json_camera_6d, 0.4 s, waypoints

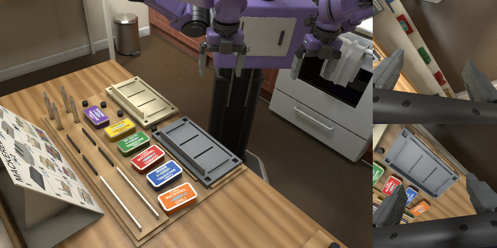R 97 -153 881, -4 74 67, 100 0 6, 94. L 383 -154 942, -4 74 67, 100 0 6, 94. Base. Camera 757, 4 -74 -67
{"right": {"position": [0.097, -0.153, 0.881], "rotation": [-0.045, -0.668, 0.743, 0.998, -0.002, 0.059], "gripper": 0.094}, "left": {"position": [0.383, -0.154, 0.942], "rotation": [-0.044, -0.670, 0.741, 0.998, 0.001, 0.060], "gripper": 0.094}, "base": [0.000, 0.000, 0.000]}

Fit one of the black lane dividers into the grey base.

{"right": {"position": [0.070, -0.154, 0.870], "rotation": [-0.045, -0.667, 0.743, 0.998, -0.001, 0.059], "gripper": 0.094}, "left": {"position": [0.383, -0.154, 0.943], "rotation": [-0.044, -0.669, 0.742, 0.998, 0.001, 0.060], "gripper": 0.094}, "base": [0.000, 0.000, 0.000]}
